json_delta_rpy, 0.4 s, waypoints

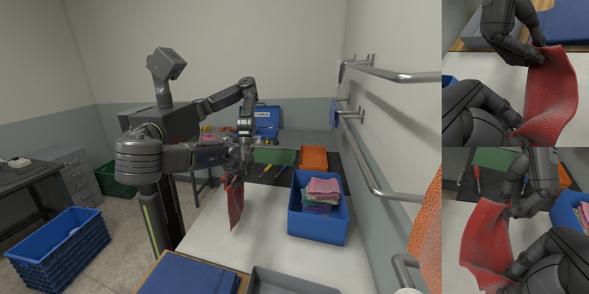R 349 -71 1007, -39 0 -92, 46 87 -20, 3, tips 14 28 106, 21 41 105, 4 45 106, -11 39 103, -23 40 92. L 347 42 1007, -40 0 -92, -61 74 27, 1, tips 12 -33 104, 18 -46 105, 3 -46 106, -11 -40 103, -23 -42 92. Base. Camera 618 -715 1447, -38 84 -38, 92 38 -9

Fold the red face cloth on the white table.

{"right": {"position": {"x": 22.3, "y": -1.7, "z": -30.0}, "rotation": {"roll": 0.1, "pitch": -1.1, "yaw": 0.1}, "grip": 0.00, "thumb": {"thumb_x": 0.9, "thumb_y": 26.2, "thumb_z": -10.1}, "index": {"index_x": -4.6, "index_y": -10.9, "index_z": -5.1}, "middle": {"middle_x": 0.0, "middle_y": -6.8, "middle_z": -3.4}, "ring": {"ring_x": 0.1, "ring_y": -0.4, "ring_z": -0.2}, "little": {"little_x": -0.1, "little_y": -0.1, "little_z": 0.0}}, "left": {"position": {"x": 22.3, "y": -1.7, "z": -30.0}, "rotation": {"roll": 0.1, "pitch": -1.2, "yaw": 0.0}, "grip": 0.00, "thumb": {"thumb_x": 2.8, "thumb_y": -15.7, "thumb_z": -6.2}, "index": {"index_x": -0.5, "index_y": 9.5, "index_z": -4.0}, "middle": {"middle_x": 0.6, "middle_y": 6.5, "middle_z": -2.9}, "ring": {"ring_x": 0.0, "ring_y": 0.3, "ring_z": -0.1}, "little": {"little_x": -0.1, "little_y": 0.1, "little_z": 0.0}}, "base": {"forward": 0.2, "left": 0.0, "turn_left": 0.0}}
